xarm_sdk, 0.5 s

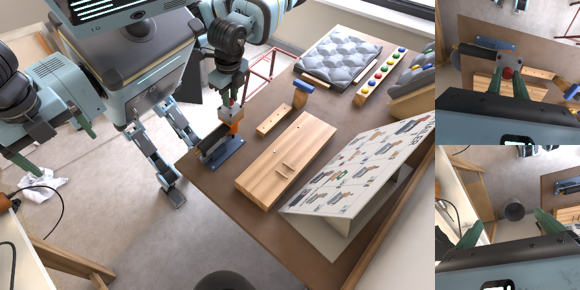R 340 -344 363, 0 0 -100, 0 100 0, 110. L 394 80 210, -1 0 -100, 0 100 0, 23. Base. Camera 787 -312 768, -45 37 -82, 71 69 -8
right.set_servo_cartesian([340.0, -343.9, 362.8, 180.0, 0.1, 179.9])
right.set_gripper_position(850)
left.set_servo_cartesian([394.0, 80.3, 210.2, -179.8, -0.4, -179.9])
left.set_gripper_position(177)
base.move(0.0, 0.0, 0.0)

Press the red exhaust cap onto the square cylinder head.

right.set_servo_cartesian([340.2, -343.9, 362.7, 180.0, 0.1, 179.9])
left.set_servo_cartesian([395.2, 80.4, 195.0, -179.8, -0.4, -179.9])
left.set_gripper_position(105)
base.move(-0.1, 0.1, 0.0)
